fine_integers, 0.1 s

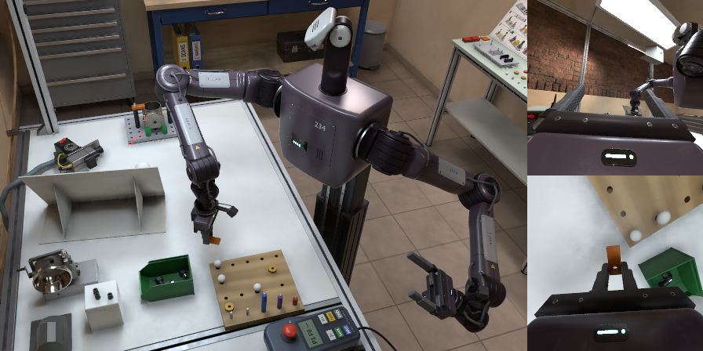R 405 -156 101, 0 0 -100, 85 52 0, 21. L 250 444 319, 45 -69 57, -84 -55 0, 110. Base. Camera 1070 684 1282, -56 -51 -65, -70 72 3
40454,-15639,10078,15379,27392,11,2145,24982,44388,31909,10236,-5548,19485,11000,0,0,0

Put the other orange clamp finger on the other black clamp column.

40388,-16644,9529,15584,27273,-83,1247,25018,44458,31866,10236,-5514,19483,11000,2,-7,2
